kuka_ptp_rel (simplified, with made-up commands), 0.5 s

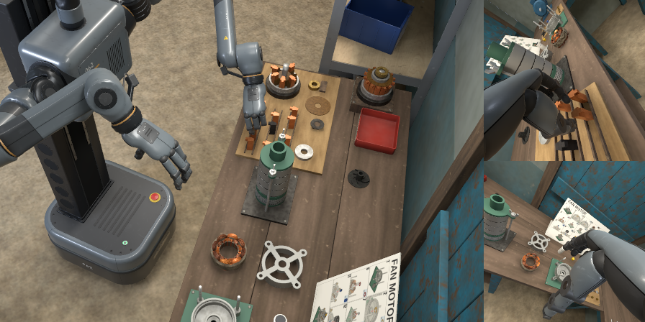R joints 39 101 0 128 96 -86 48, 478 -289 1185, 0 0 -100, 100 0 0, 96, tips 17 -13 122, 29 106 123, 6 107 125, -18 107 121. L joints 91 84 -108 128 72 -20 -1, 538 157 884, 25 5 -97, -38 92 -5, 16, tips 17 -24 124, 26 -69 125, 6 -44 75, -13 -40 67. Torso joints 590. Base. Camera 879 -875 2143, -21 56 -80, 91 41 5

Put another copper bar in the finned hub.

R: PTP_REL {A1 -0.37, A2 0.10, A3 0.35, A4 0.01, A5 0.07, A6 0.08, A7 -0.03}
L: PTP_REL {A1 -2.66, A2 -1.41, A3 0.01, A4 -1.30, A5 -3.54, A6 1.47, A7 1.43}
L: GRIP(4.7)
L: SET_thumb({thumb_x 0.1, thumb_y -3.4, thumb_z 0.0})
L: SET_index({index_x -0.4, index_y 3.6, index_z 0.0})
